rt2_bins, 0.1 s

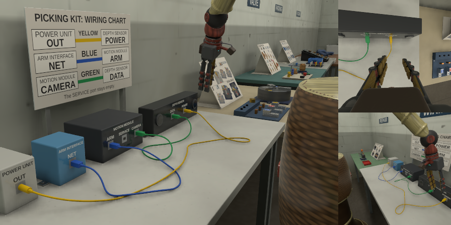R 618 -560 184, 20 -25 -95, 1 -97 25, 50. Base. Camera 95 666 405, 48 -84 -25, -87 -50 1

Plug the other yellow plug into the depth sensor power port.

1 128 128 128 128 128 128 158 128 128 128
